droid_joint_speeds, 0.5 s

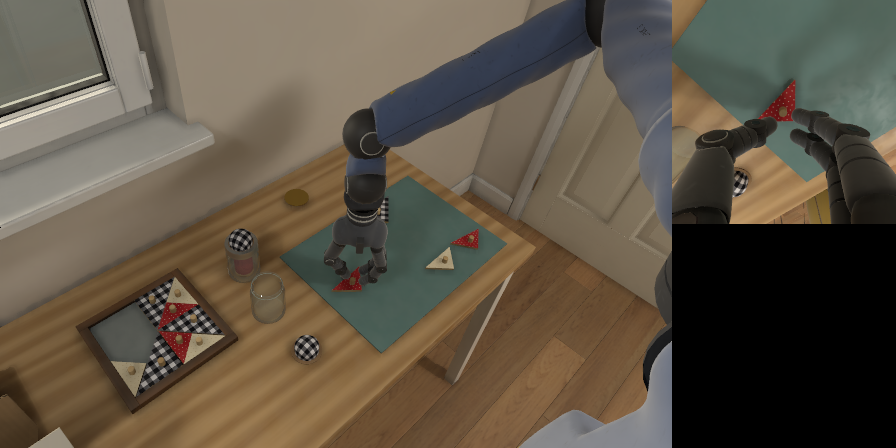R joints 83 77 -117 114 -60 -15 -82, 505 -541 823, -1 0 -100, -90 -44 1, 17, tips 0 -20 176, 15 19 178, -15 19 178. Torso joints 833. Camera 266 100 1691, 29 -63 -72, -88 -47 6

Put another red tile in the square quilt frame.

[-0.01, -0.01, 0.01, -0.01, 0.01, 0.00, 0.00, 0.89, 0.000, 0.000, 0.000, 0.000, 0.000, 0.000, 0.000, 0.000, 0.000, 0.000]
